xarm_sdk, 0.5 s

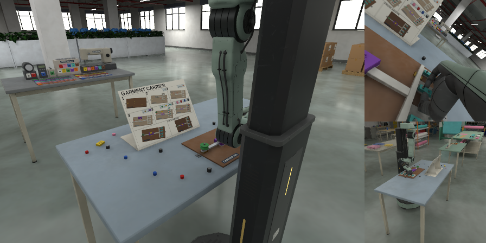R 235 -388 861, 7 -2 -100, 99 -10 7, 6, tips 22 37 128, 24 71 131, 8 54 76, -13 52 67. Base. Camera -352 610 1387, 67 -62 -40, -68 -73 0
arm.set_servo_cartesian([235.0, -387.6, 861.0, 176.1, 0.7, 84.0])
arm.set_gripper_position(45)
arm.move_thumb(22.1, 37.3, 128.4)
arm.move_index(24.2, 71.1, 130.8)
arm.move_middle(8.4, 54.0, 75.7)
arm.move_ring(-13.4, 51.8, 67.3)
base.move(0.0, 0.0, 0.0)

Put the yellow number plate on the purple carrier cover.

arm.set_servo_cartesian([260.2, -362.6, 899.9, 179.4, 2.3, 74.7])
arm.set_gripper_position(221)
arm.move_thumb(21.0, 22.2, 129.1)
arm.move_index(22.1, 89.6, 130.1)
arm.move_middle(8.4, 52.1, 89.1)
arm.move_ring(-13.3, 48.7, 78.6)
